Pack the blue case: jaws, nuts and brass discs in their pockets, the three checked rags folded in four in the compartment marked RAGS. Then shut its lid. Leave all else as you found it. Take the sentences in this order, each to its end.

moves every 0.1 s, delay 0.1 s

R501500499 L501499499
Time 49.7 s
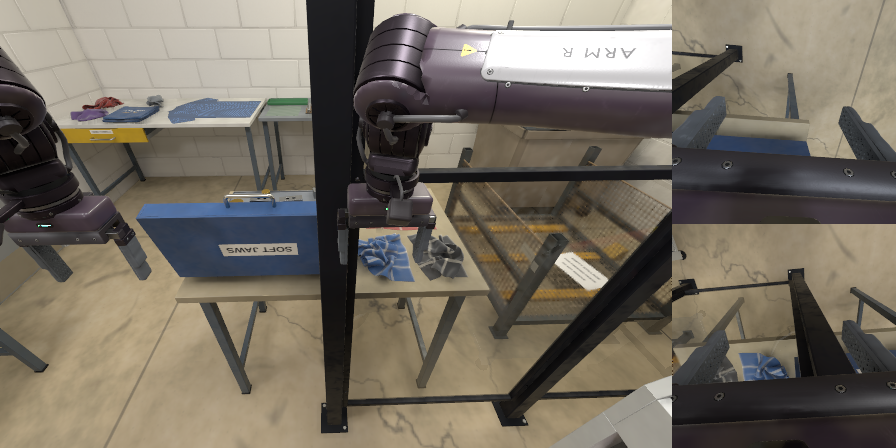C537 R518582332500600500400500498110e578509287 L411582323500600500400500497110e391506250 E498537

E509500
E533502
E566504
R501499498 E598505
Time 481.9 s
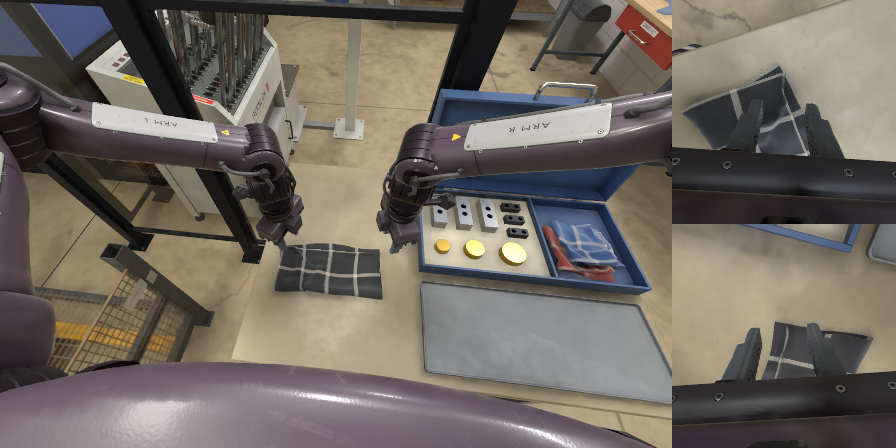C556 R534645334500600505525505403043e584532295 L469650338502600504553496585040e411541309 E507556

R514490491497485500505e510494494 L498498491498517502500
R515490491498485499500e512499494 L498499492498517502503
R516491490498485499500e513499493 L499499493499517501495
R517492491499485500500e514500492 L499499493499516500500
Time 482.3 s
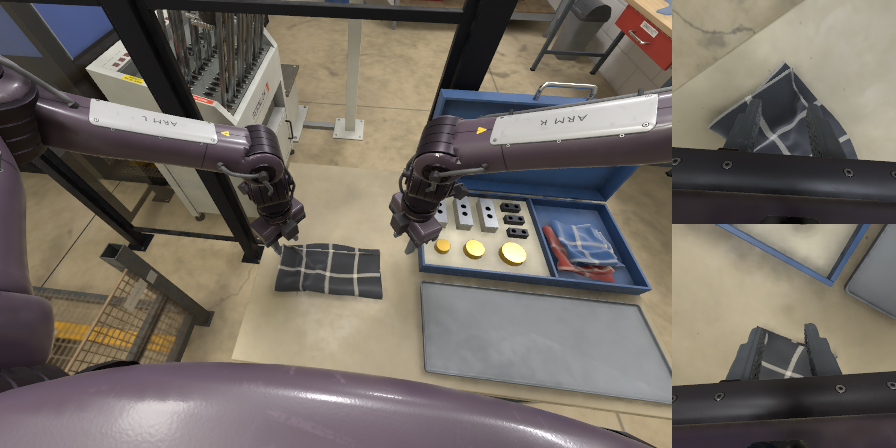C556 R540640331500600501547501412038e590530291 L468650335500600501573499568043e412539309 E507556

R519493490499484500500e518501490 L498499493500516499500e496505498
R520493488500483500500e518499488 L498500493500515499505e494506498
R521494488500482500500e519500487 L498501493500515499500
R522495488500482500500e518502487 L499501494501515499500
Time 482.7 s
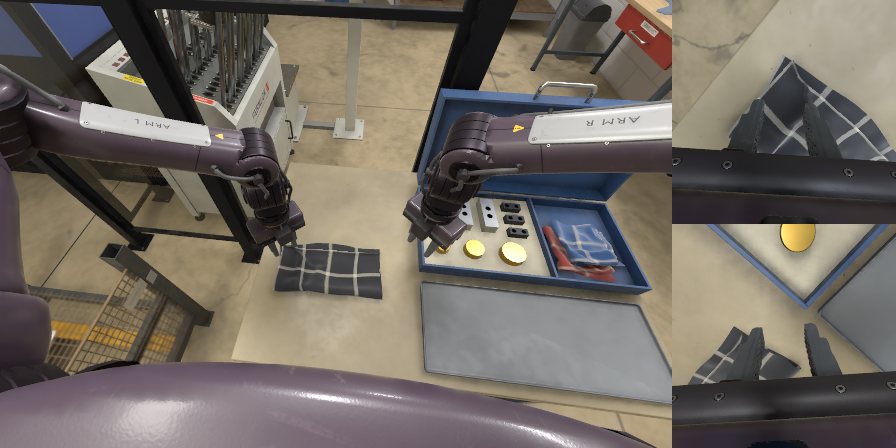C556 R549638326500600500568501427038e599529286 L468650332502600500587498549038e409540308 E507556

R522495488500483500500e518502486 L499501494501515499500
R522494488500483500500e518503485 L499501494500515499500e496505498
R521495489500483500500e518506485 L499501494500514499500e493511497
R520495489500483499500e518508484 L499502494500514499500e492512498
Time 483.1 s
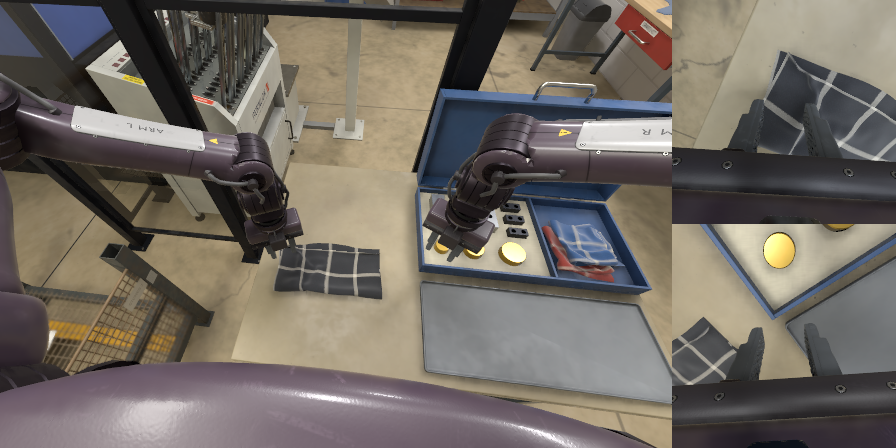C556 R558636322499600500585501448038e608530278 L467651330503600501596497528038e406541306 E507556

R521495488500483499500e518508483 L498502494501515499500e494510497
R521495488500483500500 L498502494501515499500e496506498
R520495489500484500500 L499501494500514499500
R518495490500486500500 L499501495500512499500
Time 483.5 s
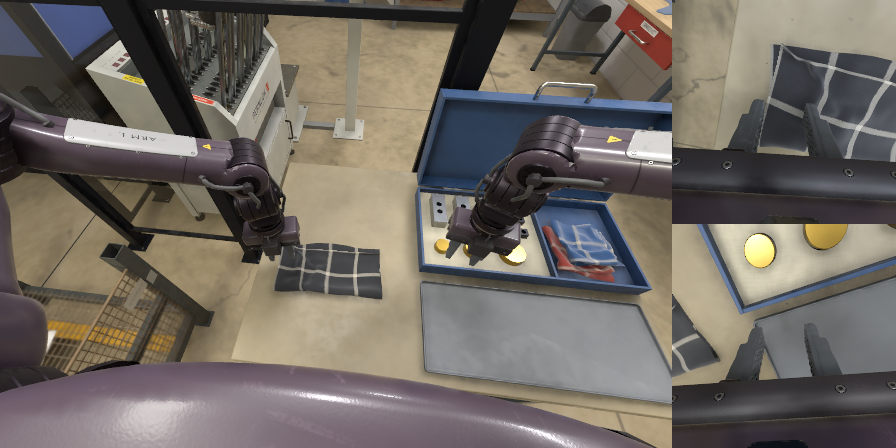C556 R568633317500600500596500471038e615532269 L467652328505600500600495505038e404544305 E507556

R514496492500488500500 L499501496500510499500
R511497494500490500500 L499501497500508499500
R508498495500493499500 L498500497500506500500
R505498496500496499500 L499500498500504500500
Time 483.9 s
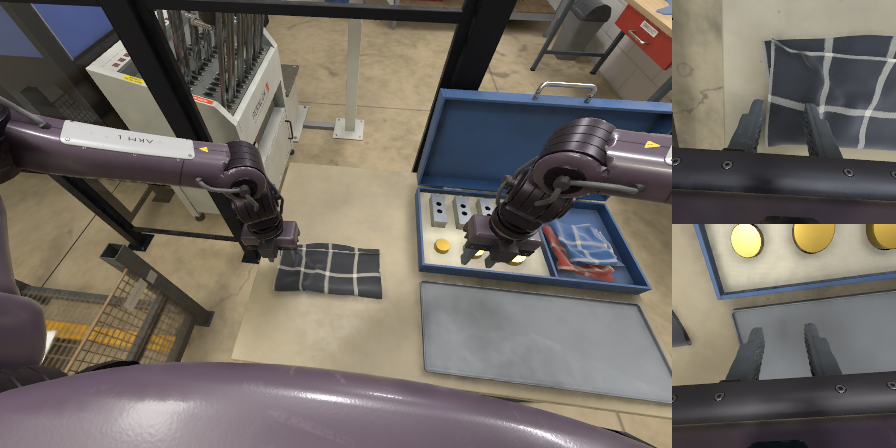C556 R573632314500600500599500486038e618532264 L466652327506600499600494492038e403544305 E507556

R502498498
hold
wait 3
R499499500
hold
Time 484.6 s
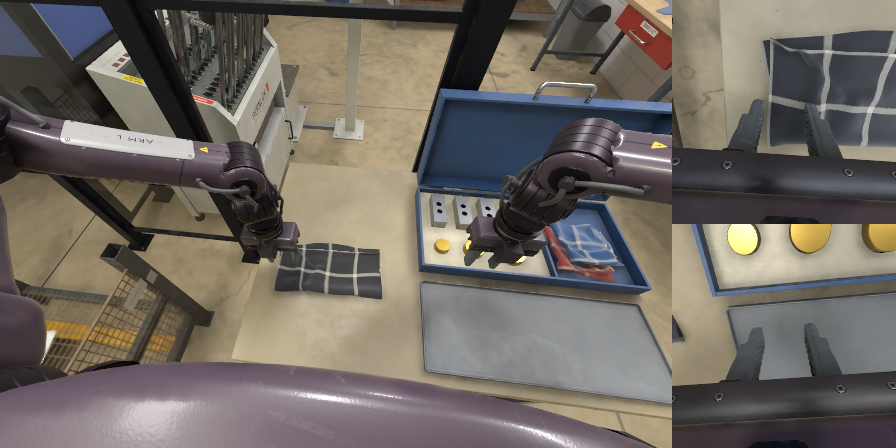C556 R574632314500600500599500488038e619532264 L466653327506600499599494491038e403544305 E507556

hold
hold
L499501499
L499503499501500500504
L499506500501499500500
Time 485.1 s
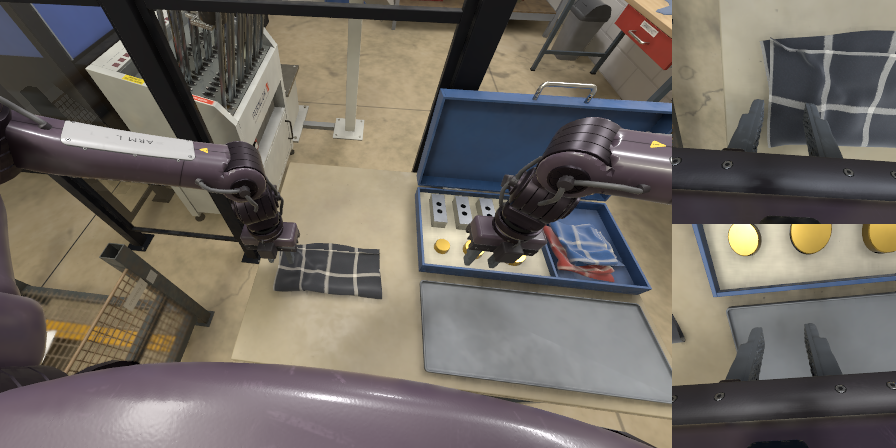C556 R573632314500600500599500488038e619532264 L466653327506600500599494491038e403544305 E507556

L499509500
L499511501500499499500
L499511501500498499500e501512501
L499509501e501511501
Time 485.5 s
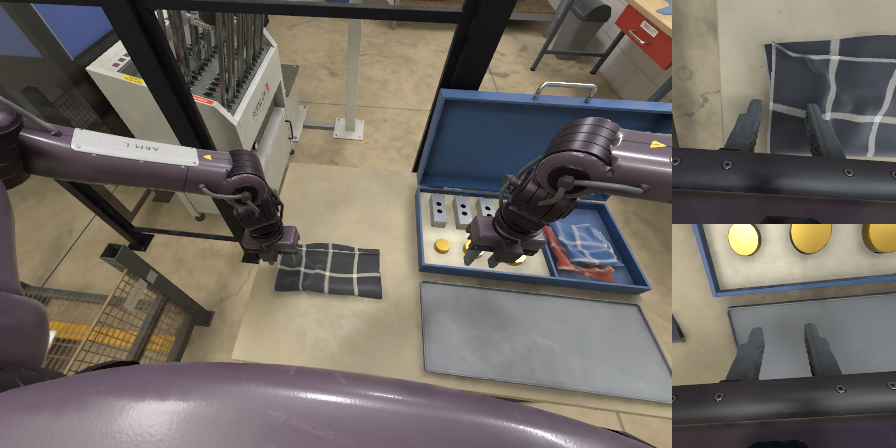C556 R573632314500600500599500488038e619532264 L466658328506600500600494493042e403547305 E507556

L499508500500499500500e502511502
L500505500e502507501
L500503499500500500503e502505501
hold
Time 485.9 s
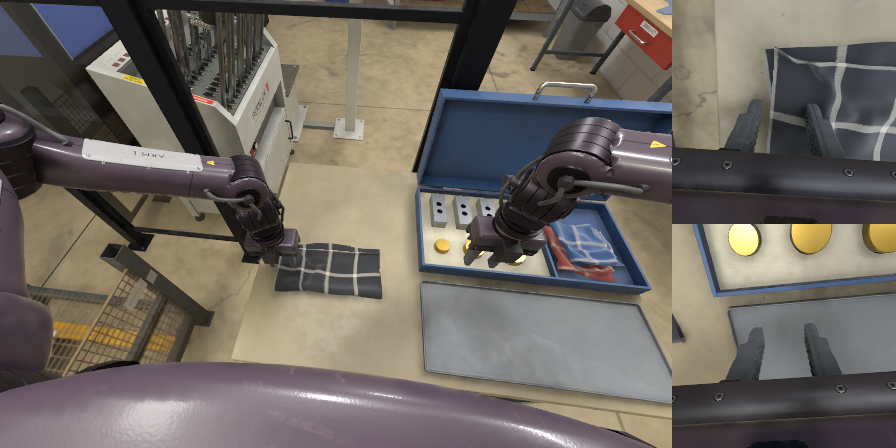C556 R573632314500600500599500488038e619532264 L466661328506600500600494494042e404550305 E507556

hold
hold
L499499499500500500503
L499499499500500500495
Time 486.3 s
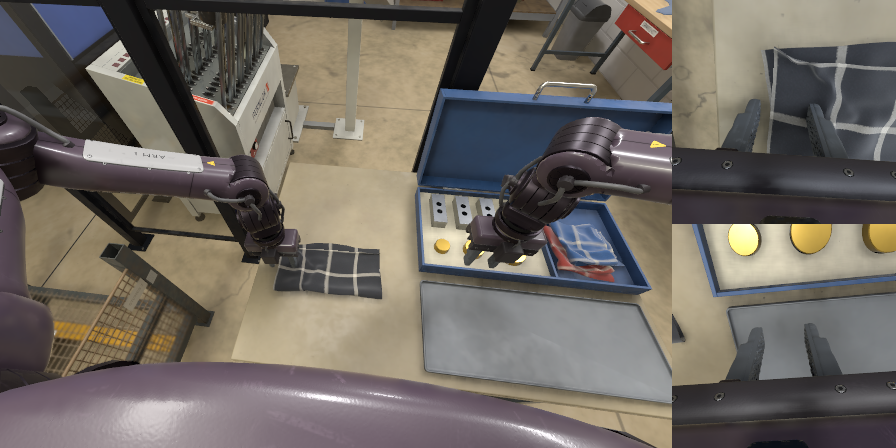C556 R573632314500600500599500488038e619532264 L466661328506600500600494494045e403550305 E507556

hold
hold
L500501499
L500502499
L500503499
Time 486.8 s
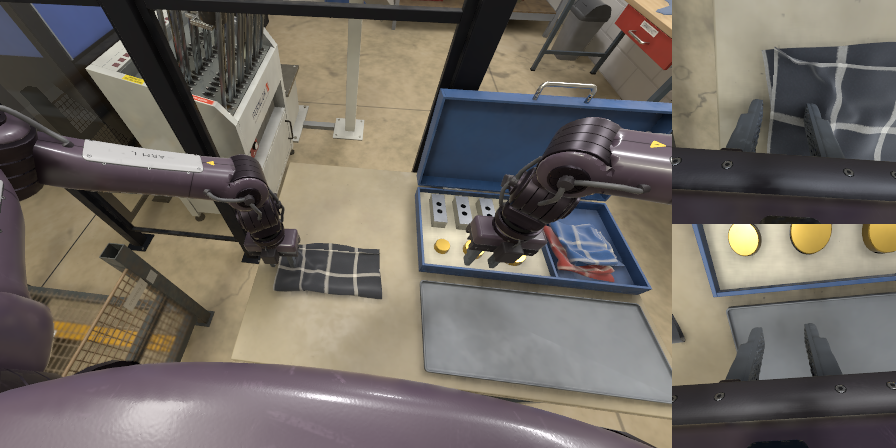C556 R573632314500600500599500488038e619532264 L466661328506600500600494494040e404551305 E507556

hold
L500502499
hold
hold
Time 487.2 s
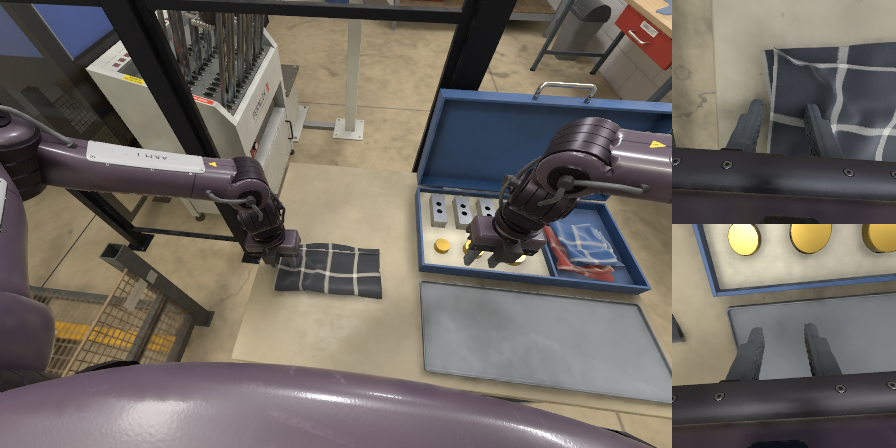C556 R573632315500600500599500488038e619532264 L466662328506600500600494494040e404551306 E507556

hold
L500502499500500499495
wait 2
L499501499500500499505
hold
L502501499500500499515
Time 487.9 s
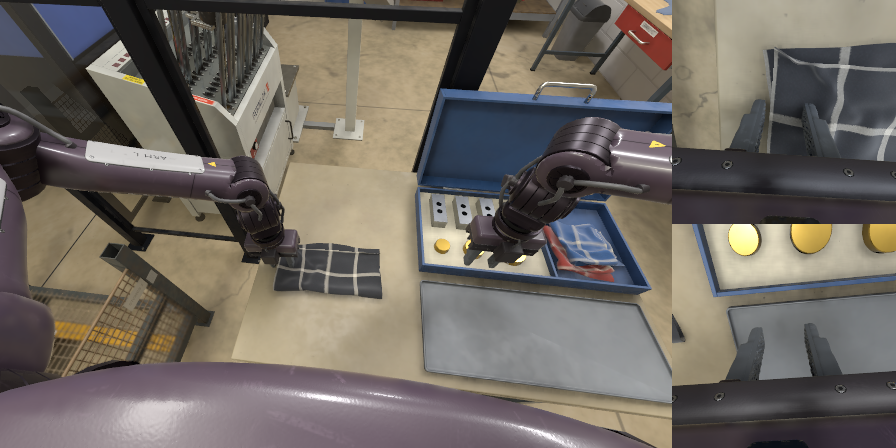C556 R574632315500600500599500488038e619532264 L466662328506600500600494494035e404551306 E507556

L502501499500500499495
L501502499
L500502499500500500475
L502502499
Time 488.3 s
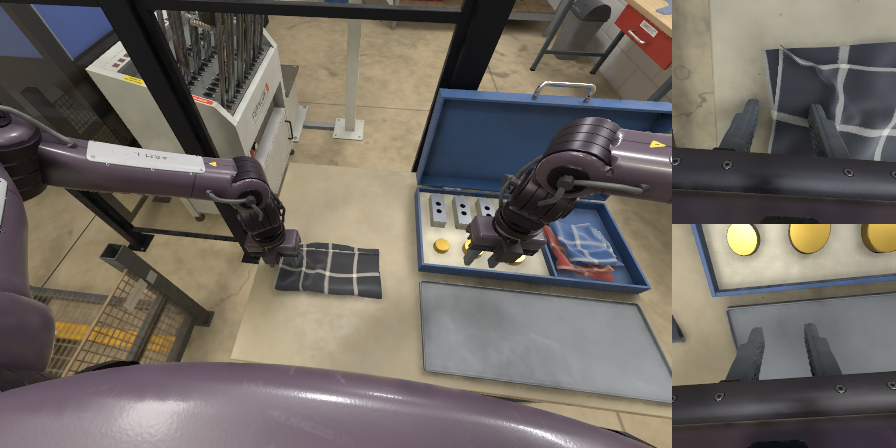C556 R573632315500600500599500488038e619532264 L466662328505600500600495494034e404551306 E507556

L505501499500500499486
L505501499
L504501498500500499495
L503501498
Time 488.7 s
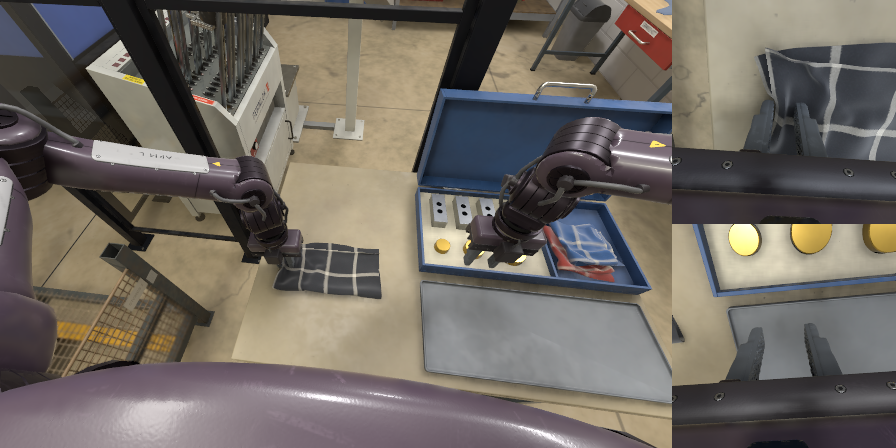C556 R573632315500600500599500488038e618532264 L468662328506600500600494494014e405551306 E507556

L502501499500500500496
L503501499
L503501499500500500496
L503502499
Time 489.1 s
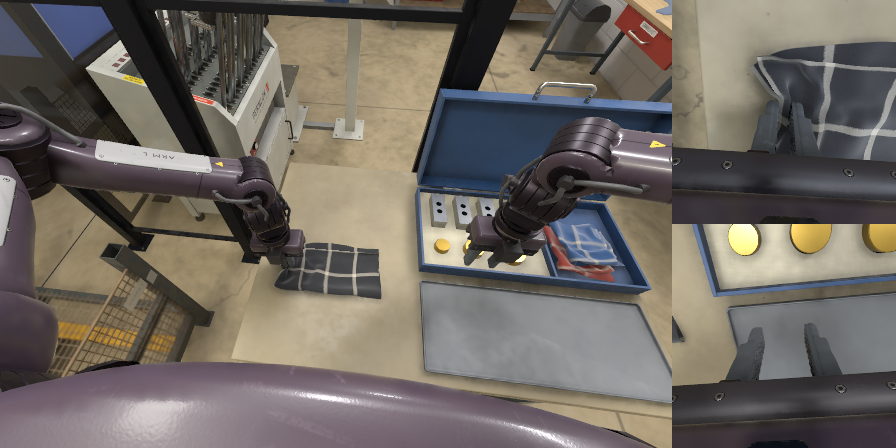C556 R574632315500600500599500488038e619532264 L469662328506600500600494494007e406551307 E507556

L503502498
L503501498
hold
L501502498
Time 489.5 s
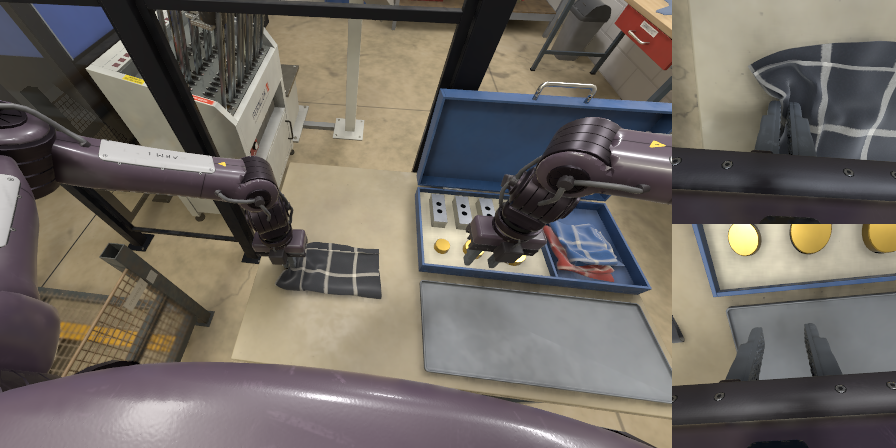C556 R573632315500600500599500488038e619532264 L470662328506600500600494494007e407552307 E507556

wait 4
L500501499
L500500499
L500499498
hold
hold
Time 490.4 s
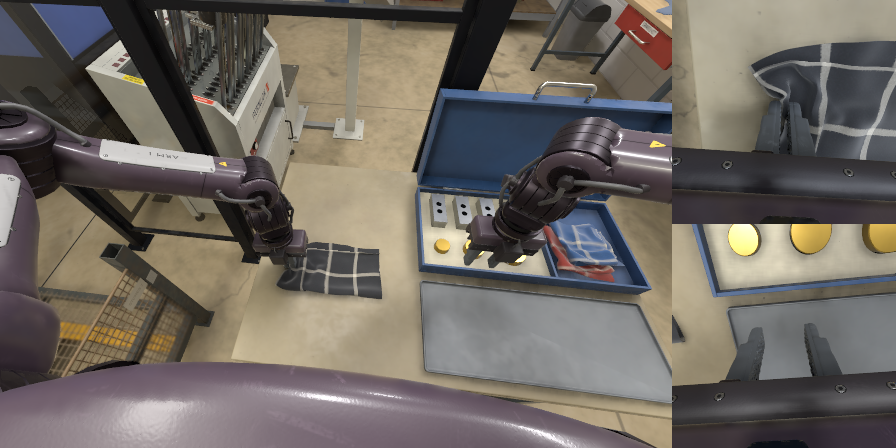C556 R573632314500600500599500488038e619532264 L470661328506600500600494494006e407552307 E507556

L499500499
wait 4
L499500500
hold
L499500499
hold
hold
L500499499
L502497499
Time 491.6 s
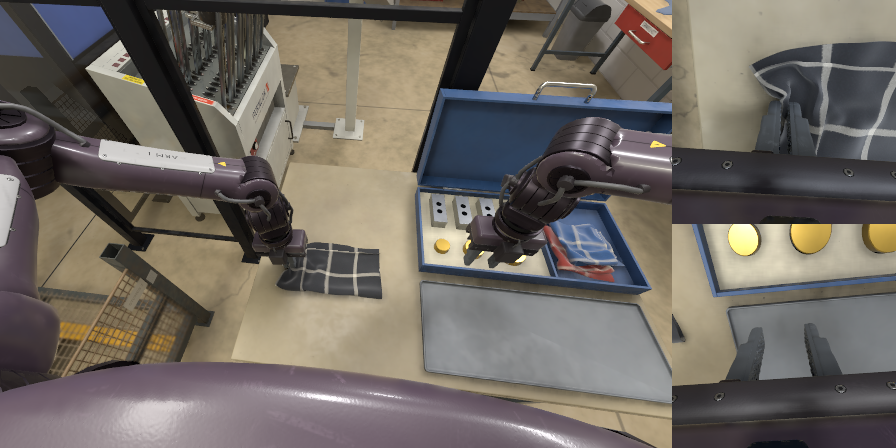C556 R573632314500600500599500488038e619532264 L470661328506600500600494494006e407552307 E507556

L504494499
L505492498500500501500
L507490498500500502500
L509488498
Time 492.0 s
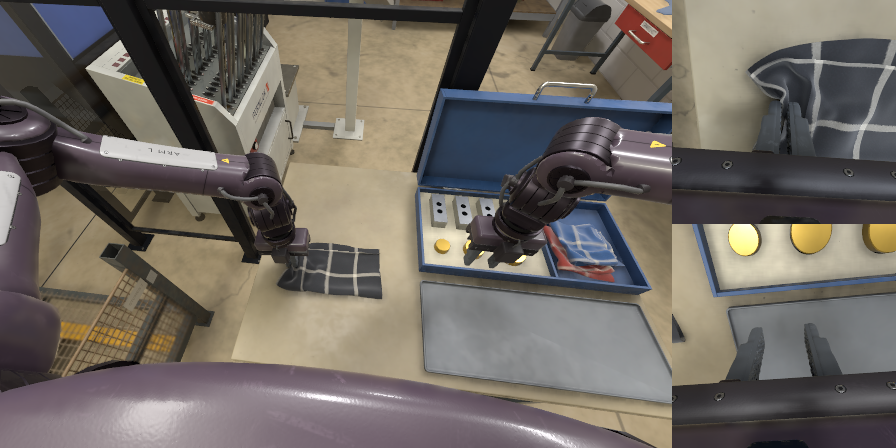C556 R573632314500600500599500488038e619532264 L473658327505600499600495494006e409550308 E507556

L509488498501500501500
L507490498501500502500
L505492499
L504493499500500501500
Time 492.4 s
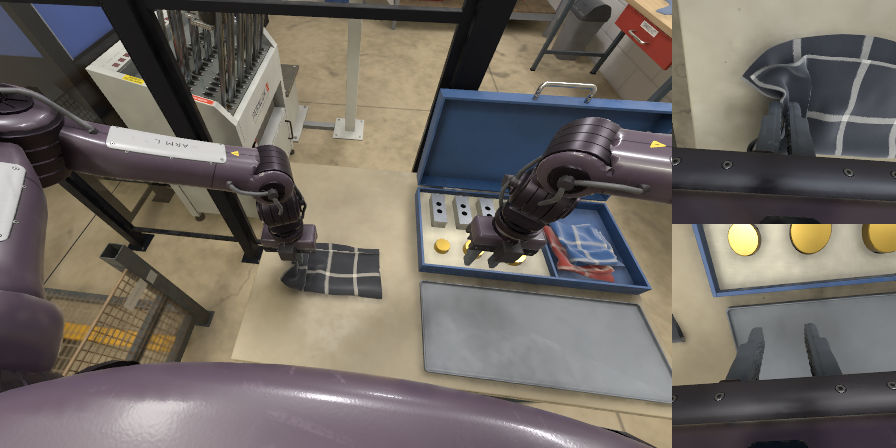C556 R573632314500600500599500488038e618532264 L476654327503600500600497494006e411548310 E507556

L503495499
L502497499
hold
hold
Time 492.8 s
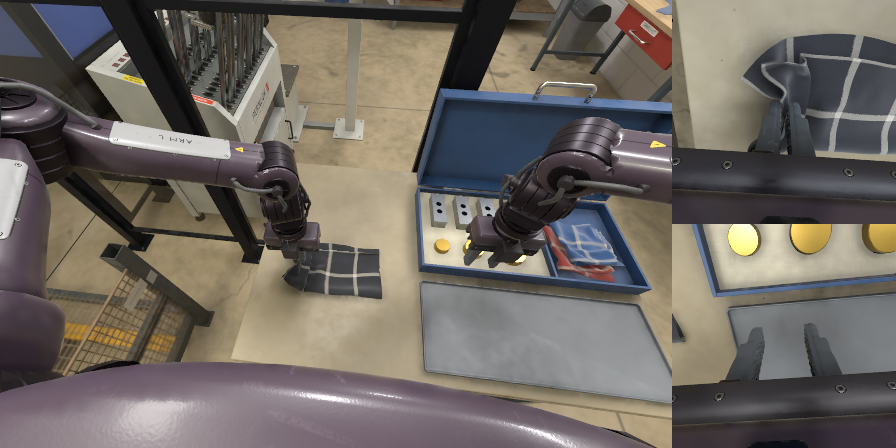C556 R573632314500600500599500488038e619532264 L477653327502600500600498494006e412548310 E507556

hold
L501497498
L504495498500500501500
L507492499
L509489499500500502500
L512486498500500502500
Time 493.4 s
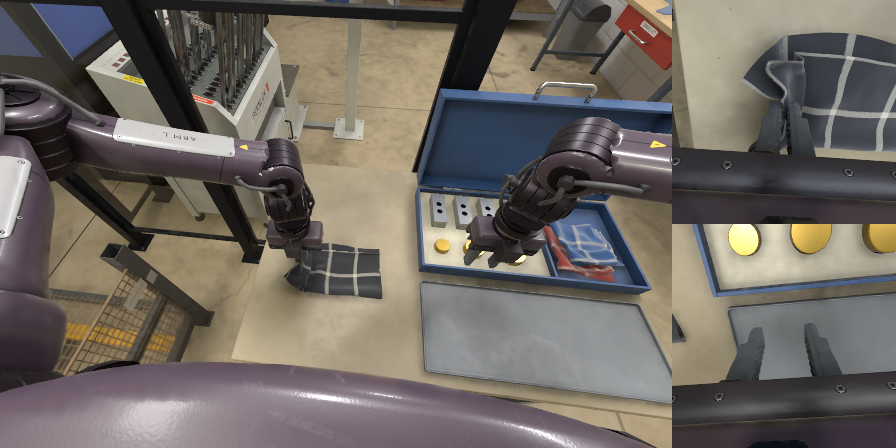C556 R573632314500600500599500488038e619532264 L479650327501600500600499494006e416546311 E507556

L515483498500500502500
L515482498500500503500
L516482498500500503500e523489506
L517482498500500503500e525483505
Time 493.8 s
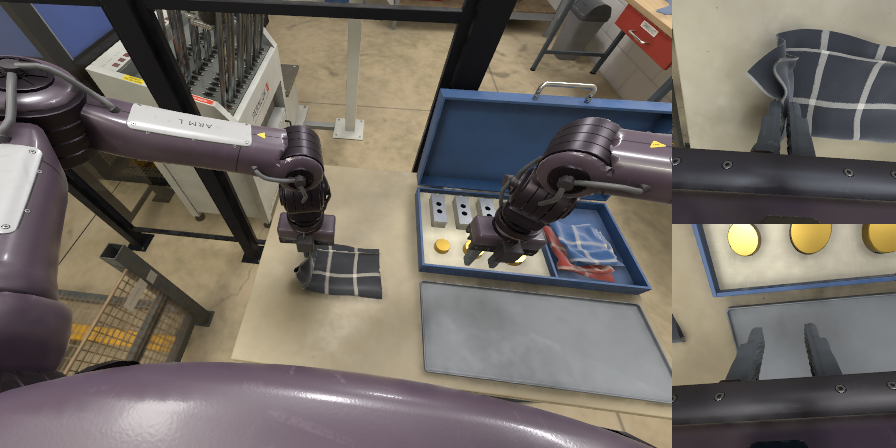C556 R573632314500600500599500488038e618532264 L486643326497600500600503494006e423542314 E507556

L517483498500500503500e527478503
L518487497500500504500e532482503
L520493497501500505500e537485502
L520503498501500506500e540495502
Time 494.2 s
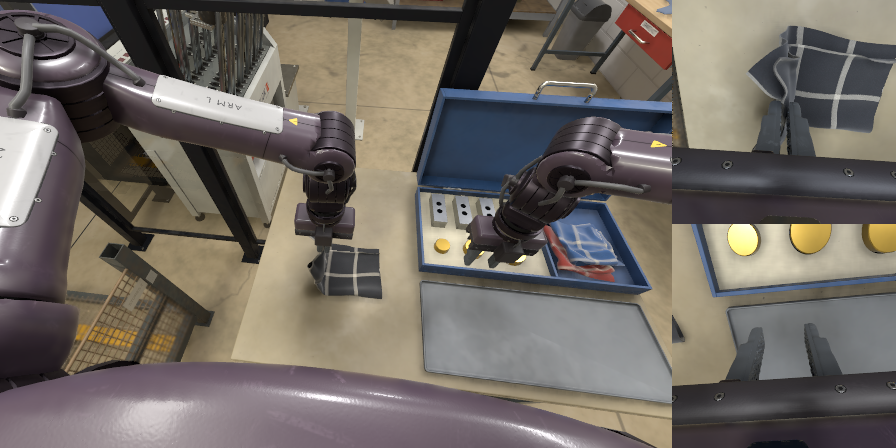C556 R573632314500600500599500488038e618532264 L494637326491600500599509494006e437534315 E507556

L519511499500500506500e539506502
L517515498500500506500
L515516498501500505500
L515516497501500505500
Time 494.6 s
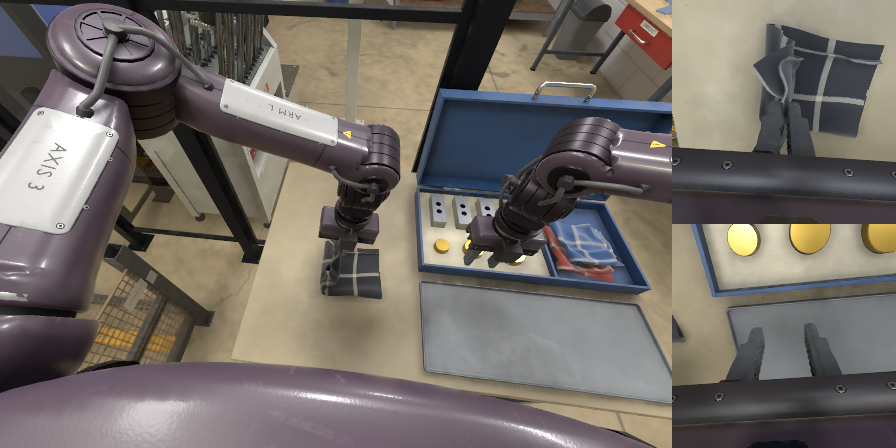C556 R573632314500600500599500488038e618532264 L503642325482598501598518494006e453538315 E507556

L515516497501500506500e538511494
L516516498501500506500e540511491
L516515499500500505500
L514514498500500505500
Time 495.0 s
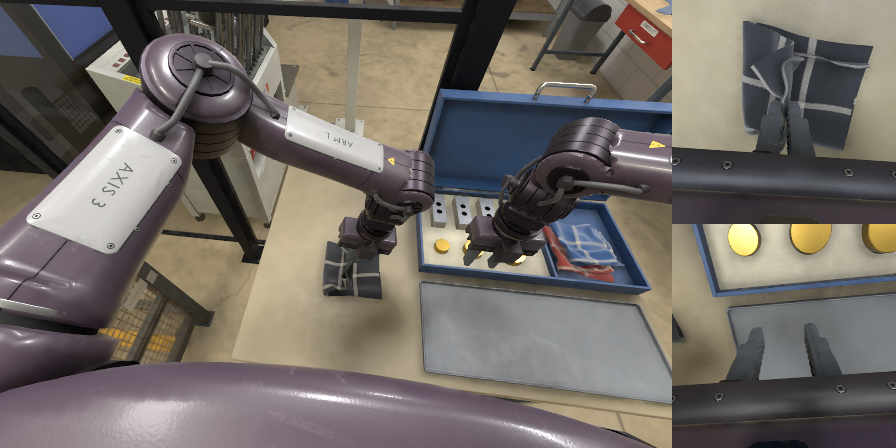C556 R573632314500600500599500488038e618532264 L510649325473596501596527494006e469543312 E507556

L511512498501500504500
L509510498501500503500
L507508498500500503500
L505505499
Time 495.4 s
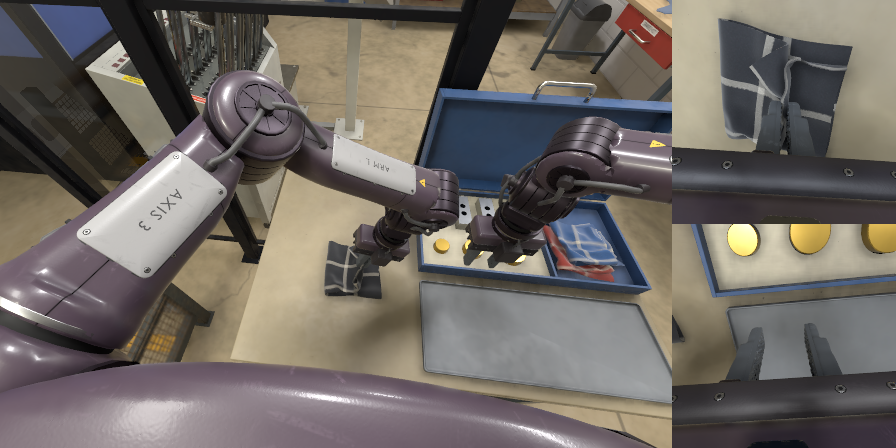C556 R573632314500600500599500488038e618532264 L515655324467594501594533495006e479549308 E507556

L503503499501500501500
hold
hold
hold
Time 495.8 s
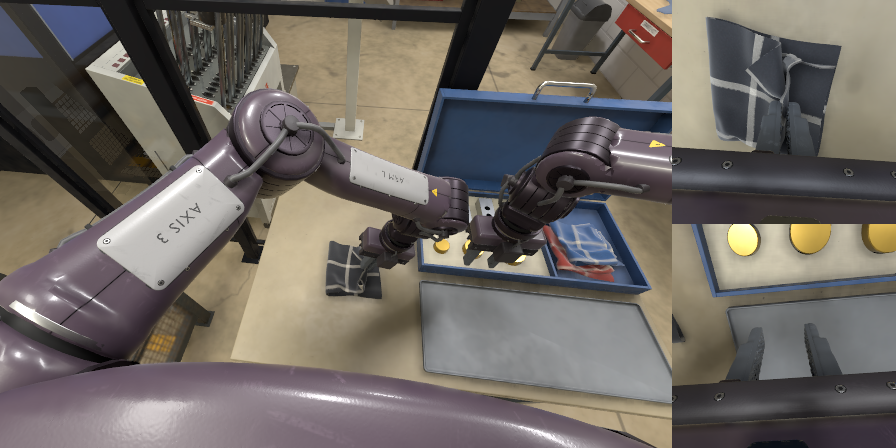C556 R573632314500600500599500488038e618532264 L517656324465594502594535495006e481550307 E507556

hold
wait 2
L498499499
hold
hold
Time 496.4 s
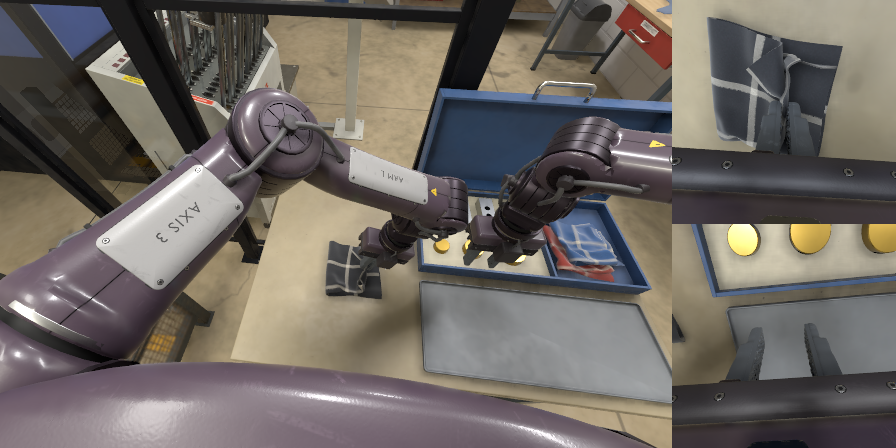C556 R573632314500600500599500488038e618532264 L517656324466594502594534495006e481550307 E507556

hold
L499499499500500500519
hold
hold
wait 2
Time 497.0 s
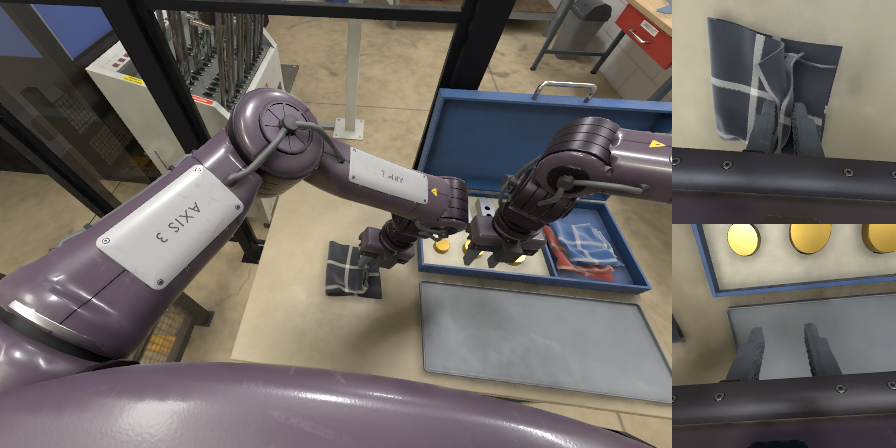C556 R573632314500600500599500488038e618532264 L517656324465594502594535495025e481550307 E507556

hold
hold
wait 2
L499500499500500498500
L500501499500500496505
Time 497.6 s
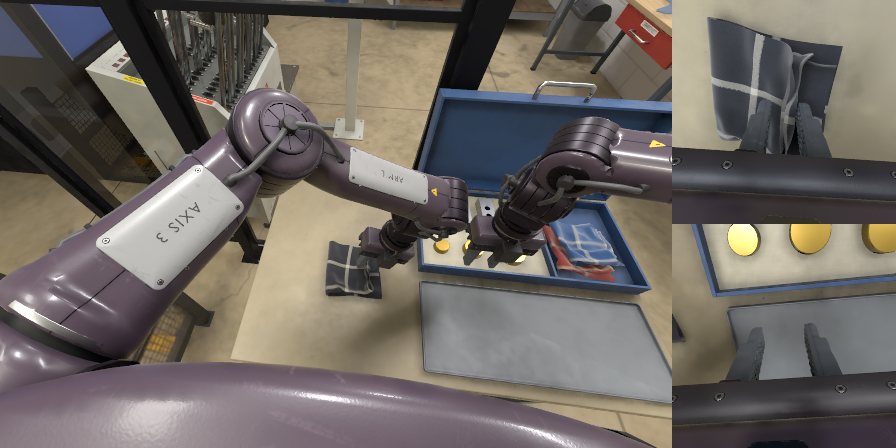C556 R573632314500600500599500488038e618532264 L517656324466594502594534495025e480549307 E507556

L501502500500500493500
L502503500500500491500
L504503500500500488500
L507503499499500485504
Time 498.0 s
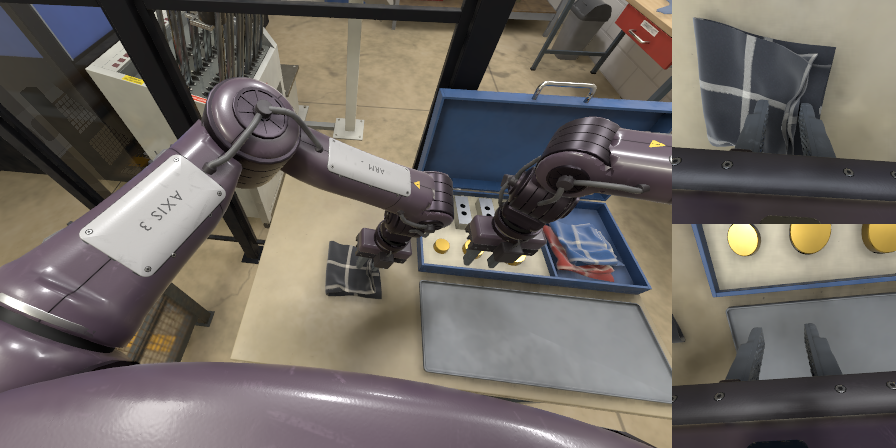C556 R573632314500600500599500488038e618532264 L518657324479598502598521495030e471548311 E507556

L509502498499499486500
L511501498499499488503
L512500498499500490500
L512499498499500491503
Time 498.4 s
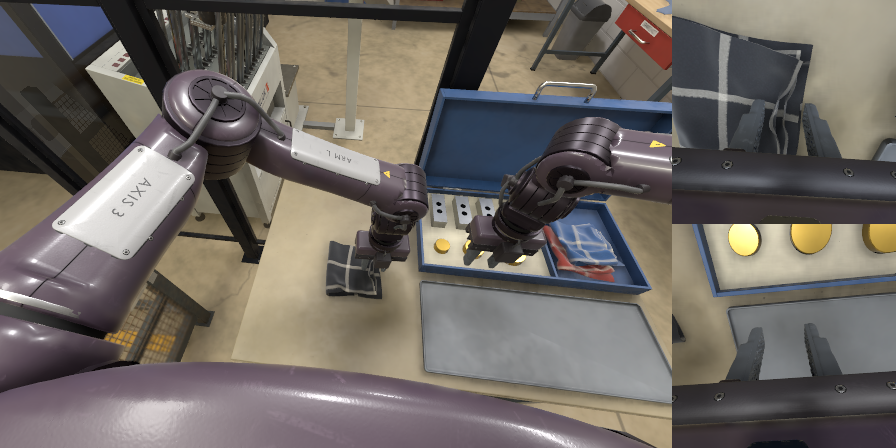C556 R573632314500600500599500488038e618532264 L523658324498600500600502495037e462549314 E507556

L512499498499500490500
L511498499499500490500
L508492499499500494500
L505485499
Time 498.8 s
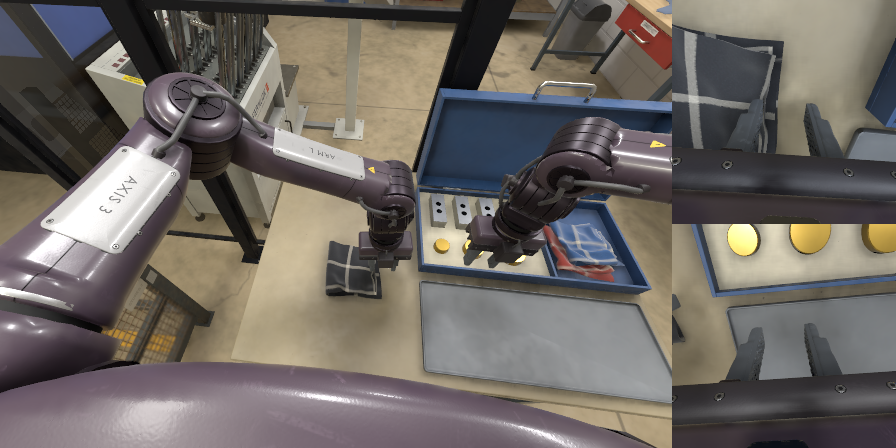C556 R573632314500600500599500488038e618532264 L529657324510599498599490495040e457550315 E507556

L503482498500500499500
L501483498
L499486499500500501500
L499489499
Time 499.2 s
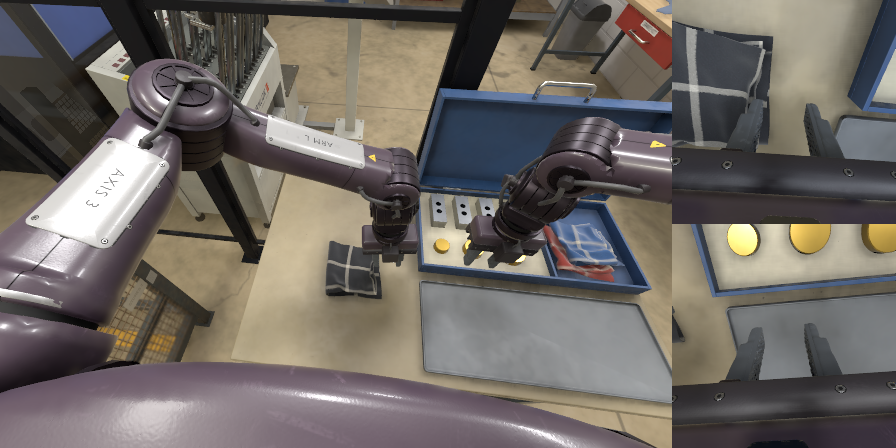C556 R573632314500600500599500488038e618532264 L529650324510599499599490496040e456546316 E507556

L499492499
L499495499e503494499
L499497499e503496499
hold
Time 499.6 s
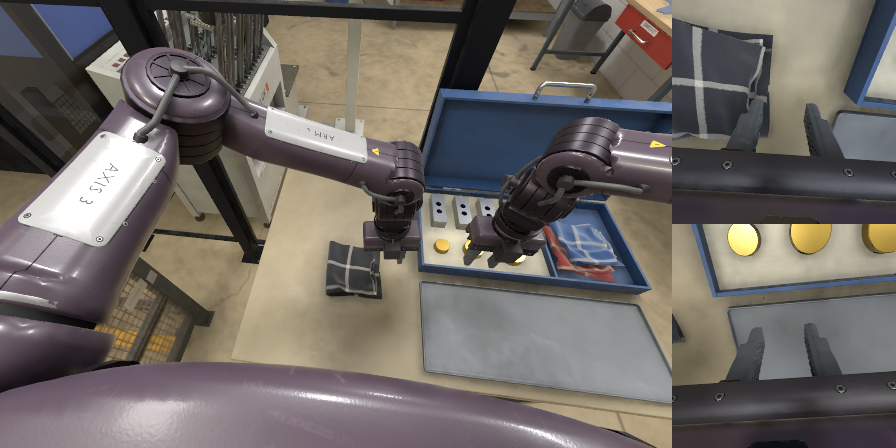C556 R573632314500600500599500488038e618532264 L530648324510599498599490495040e457544315 E507556

hold
hold
R495500499 L494497499500500500505
R490500500 L488495499501500501506
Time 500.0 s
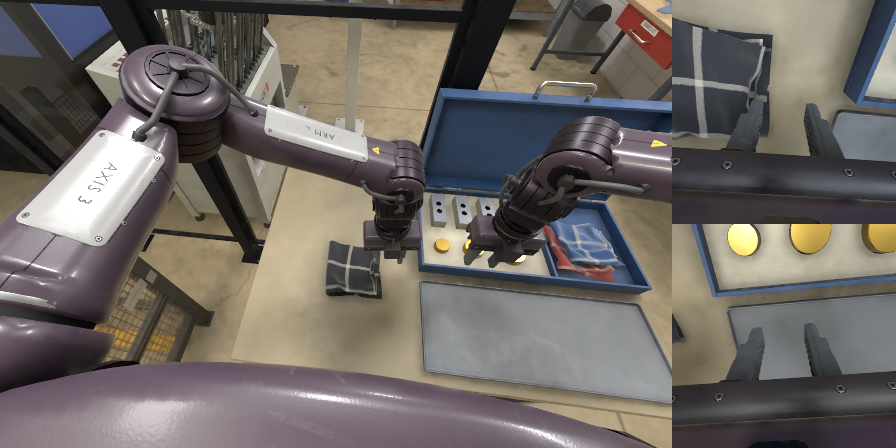C556 R572632314500600500599500488038e618532265 L529647324510600498599490495040e456543315 E507556

R484500501500499500500 L479492500501500502500
R479501501500499499500 L471489500500500502506
R472502502 L463486499500500502500
R467502503500499499504 L457483499501500503506
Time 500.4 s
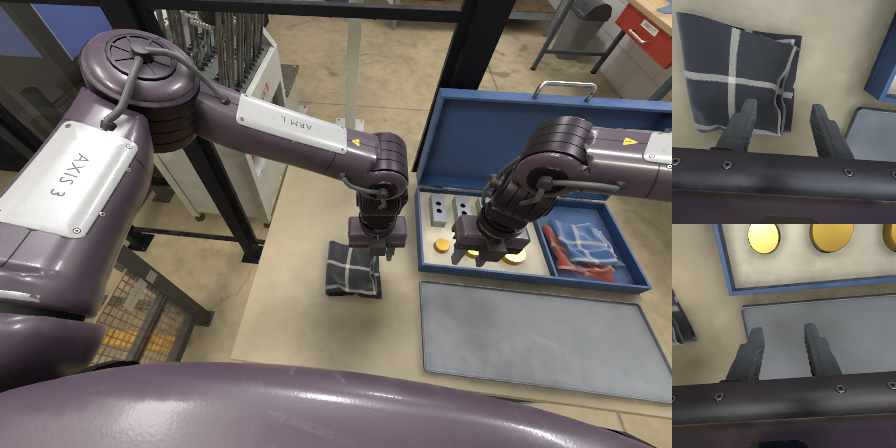C556 R564633316501600500599499489038e613531271 L517642324507600499600493495051e446539316 E507556

R465502503500499499500e475497528 L454482499501501504500
R464503504500499499500 L453482498500501504506
R462505504500499499500 L454483496500500504500
R459507504500499499505 L454486494500500503506e465486490
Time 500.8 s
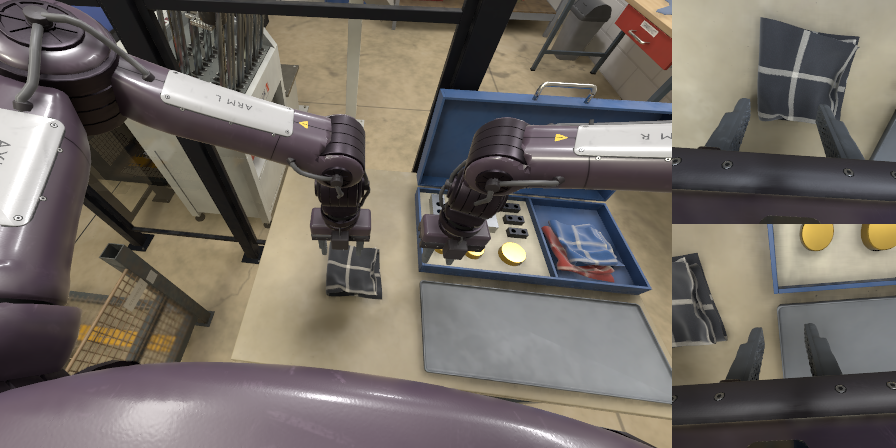C556 R548635318503600500599497490042e602531283 L497635323501600500600499495063e431532314 E507556

R456510505500499498500 L455488492e462488487
R454512506 L456490491500500500507e461494485
R453513506500499499500 L456491491e459495482
R454512506500499499500 L456491490500500500506
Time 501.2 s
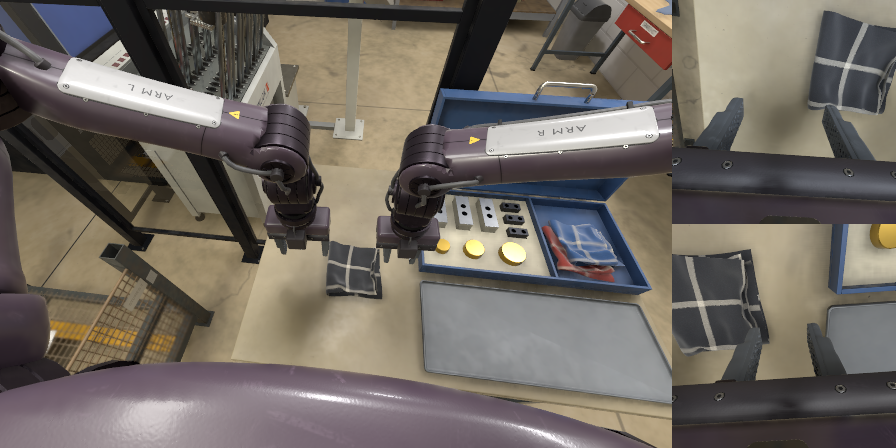C556 R529640320505600499600495492043e584535296 L478631320501600501600499494076e412528306 E507556

R454512505500499498500 L456490490
R454513505501499498503 L457490490500500501506
R455513505 L458490490
R458514505500499499500e453513506 L460490490499500501505
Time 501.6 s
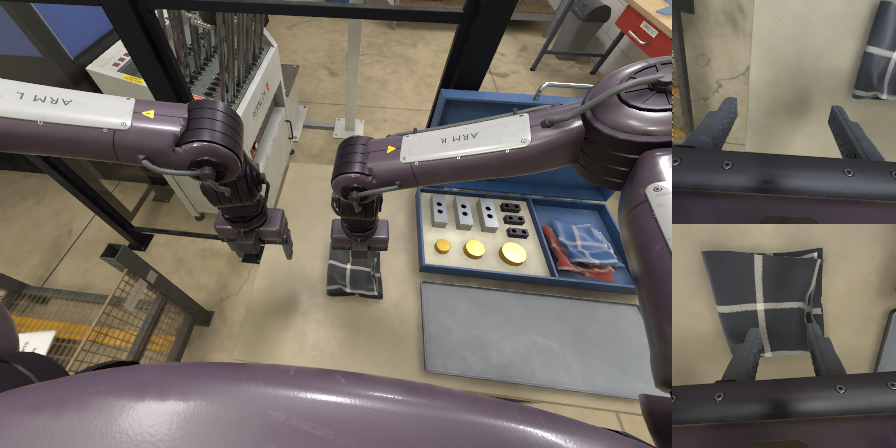C556 R508646323508600499599492493046e564541302 L459626316501600501600499494088e394529293 E507556

R469516503500499499495 L468493491
R481518502 L478495493500500500504e483503480
R491518501 L487496495
R496516500500500501506 L493496496
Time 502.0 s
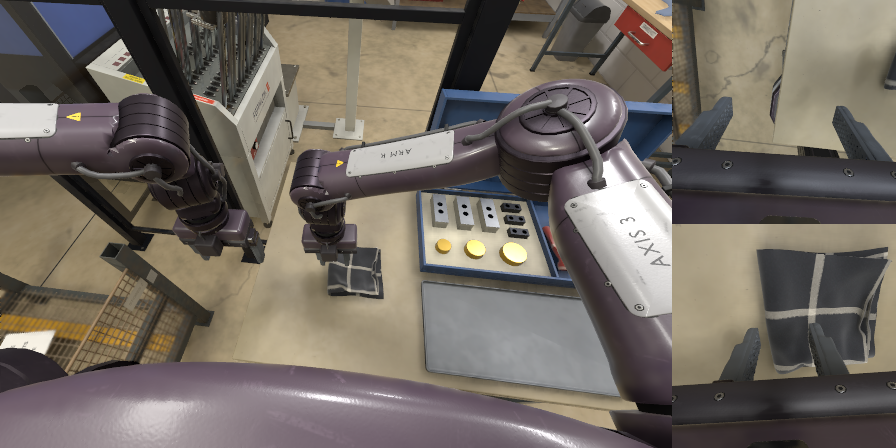C556 R498654325509600499599491494046e552547303 L448624313501600500600499494097e385531283 E507556

R498513500 L495497497
R498510499 L496498497500500501503
R499506499 L496499497
R500503499 L498499498
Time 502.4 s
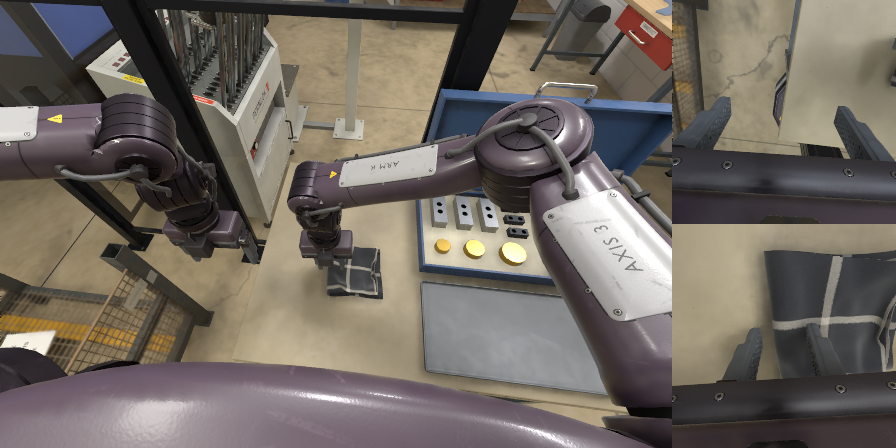C556 R497659325509600499599491494042e549550303 L445624312500600500600500494100e383532281 E507556

R500501499
L501499499
hold
hold
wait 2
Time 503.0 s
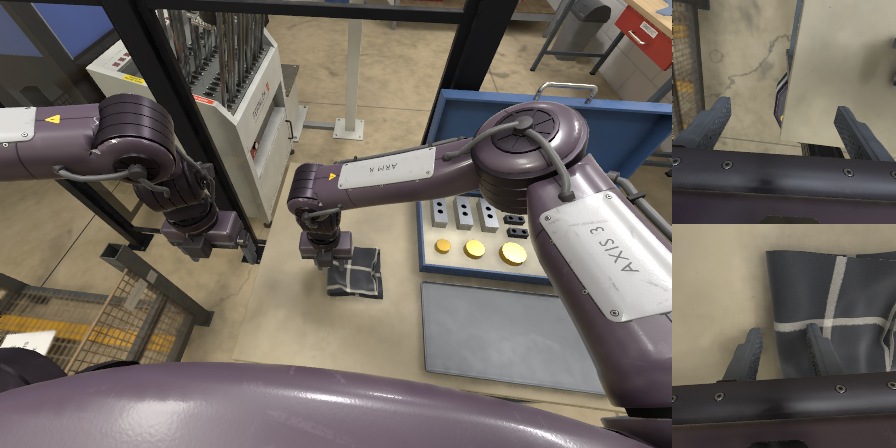C556 R496660325509600499599491494042e549551303 L445623312500600500600500494100e383532281 E507556

R502499498 L503499498
hold
hold
hold
hold
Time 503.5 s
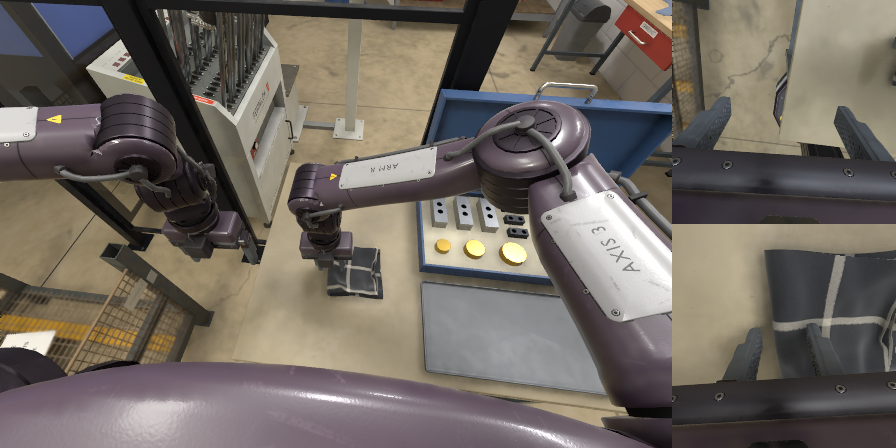C556 R497660325509600499599491494042e550551303 L445623312500600500600500494100e383531281 E507556

R501500499
R501501499
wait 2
R501500499
hold
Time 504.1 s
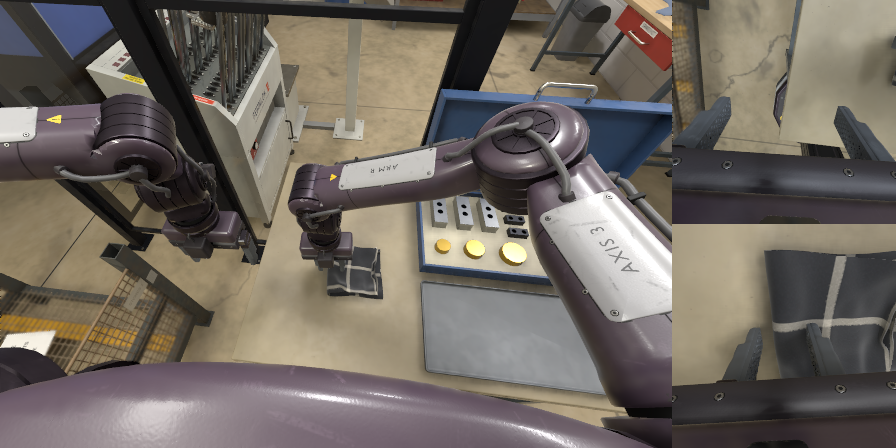C556 R497660325509600499599491494042e549551303 L445623312500600500600500494100e383531281 E507556

hold
R501500499
hold
hold
R501500499501500500495
